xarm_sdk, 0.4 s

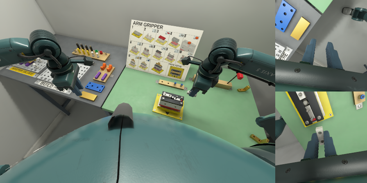R 351 -283 158, 1 -1 -100, 83 -55 1, 13. L 399 211 182, 0 0 -100, -100 -1 0, 24. Base. Head -6 55. Camera 101 -8 559, 57 -6 -82, -11 -99 0
right.set_servo_cartesian([350.6, -283.1, 157.8, 179.6, 0.1, 56.4])
right.set_gripper_position(102)
left.set_servo_cartesian([398.9, 210.6, 181.9, -180.0, 0.2, -89.6])
left.set_gripper_position(186)
base.move(0.0, 0.0, 0.0)
head.move(-6.2, 54.9)

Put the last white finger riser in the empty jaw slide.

right.set_servo_cartesian([352.8, -250.7, 143.8, 179.8, -0.2, 65.0])
right.set_gripper_position(0)
left.set_servo_cartesian([398.7, 210.6, 181.6, -180.0, 0.2, -89.6])
base.move(0.1, -0.1, 0.0)
head.move(-6.2, 54.8)
